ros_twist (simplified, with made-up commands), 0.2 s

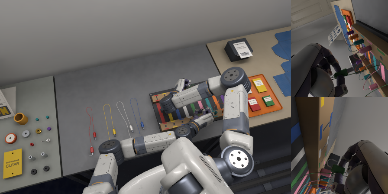R 517 -358 877, -9 -91 -39, 100 -9 -2, 4, tips 17 32 106, 18 59 107, 7 44 67, -10 42 60, -22 41 54. L 365 -339 927, 84 -41 -35, 43 90 -3, 2, tips 18 -34 107, 18 -57 108, 7 -44 66, -10 -42 59, -21 -40 53. Base. Camera 44 86 1936, 43 -16 -89, -34 -94 0

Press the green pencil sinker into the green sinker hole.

right_twist: {linear: {x: 0.000, y: 0.000, z: -0.007}, angular: {x: 0.00, y: 0.00, z: 0.00}}
right_gripper: {position: 0.002}
right_thumb: {thumb_x: 0.000, thumb_y: 0.000, thumb_z: 0.000}
right_index: {index_x: 0.000, index_y: 0.000, index_z: 0.000}
right_middle: {middle_x: 0.000, middle_y: 0.000, middle_z: 0.000}
right_ring: {ring_x: 0.000, ring_y: 0.000, ring_z: 0.000}
right_little: {little_x: 0.000, little_y: 0.000, little_z: 0.000}
left_twist: {linear: {x: 0.000, y: -0.001, z: -0.030}, angular: {x: 0.00, y: 0.00, z: 0.00}}
left_gripper: {position: 0.000}
left_thumb: {thumb_x: 0.000, thumb_y: 0.000, thumb_z: 0.000}
left_index: {index_x: 0.000, index_y: 0.000, index_z: 0.000}
left_middle: {middle_x: 0.000, middle_y: 0.000, middle_z: 0.000}
left_ring: {ring_x: 0.000, ring_y: 0.000, ring_z: 0.000}
left_little: {little_x: 0.000, little_y: 0.000, little_z: 0.000}
cmd_vel: {linear: {x: 0.000, y: 0.000}, angular: {z: 0.00}}
